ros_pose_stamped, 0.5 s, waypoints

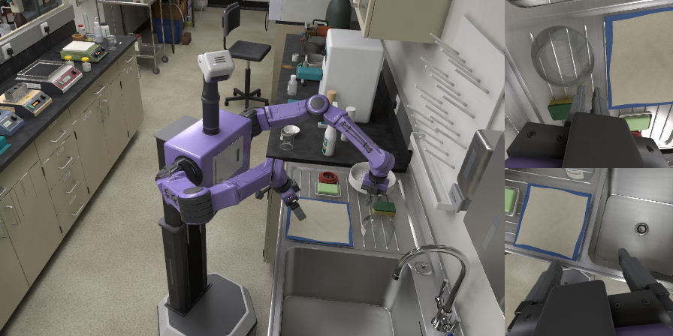R 425 2 231, 34 37 -87, 74 -68 0, 94. L 623 291 142, -1 1 -100, -99 -12 1, 14. Base. Camera 866 -1101 1233, -41 71 -58, 85 52 4
right_pose: {position: {x: 0.4252, y: 0.0019, z: 0.2308}, orientation: {x: -0.885, y: -0.388, z: -0.236, w: 0.104}}
right_gripper: {position: 0.0940}
left_pose: {position: {x: 0.6226, y: 0.2908, z: 0.1425}, orientation: {x: 0.748, y: -0.663, z: -0.005, w: 0.000}}
left_gripper: {position: 0.0140}
base: {forward: 0.0000, left: 0.0000, turn_left: 0.000}

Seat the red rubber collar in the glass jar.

right_pose: {position: {x: 0.4242, y: 0.0031, z: 0.2311}, orientation: {x: -0.885, y: -0.388, z: -0.236, w: 0.103}}
left_pose: {position: {x: 0.4620, y: 0.4316, z: 0.1369}, orientation: {x: 0.652, y: -0.758, z: -0.004, w: 0.002}}
left_gripper: {position: 0.0330}
